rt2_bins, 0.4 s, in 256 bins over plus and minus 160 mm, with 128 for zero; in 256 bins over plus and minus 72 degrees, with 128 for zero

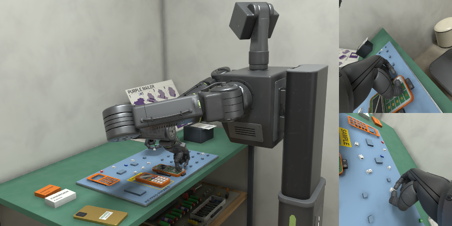R 528 -25 45, 0 0 -100, 82 57 0, 0, tips 15 30 90, 16 47 92, 5 36 59, -8 34 52, -18 33 47. L 328 58 25, 0 0 -100, 0 100 0, 9, tips 15 -24 91, 14 -55 92, 5 -36 62, -8 -34 55, -18 -33 50. Base. Camera -352 1107 545, 56 -80 -23, -82 -57 -3

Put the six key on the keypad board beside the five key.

0 126 129 128 128 128 131 255 128 128 128 128 128 128 128 128 128 128 128 128 128 128 128 128 128 130 128 128 128 228 128 128 128 128 128 128 128 128 128 128 128 128 128 128 128 128 128 128
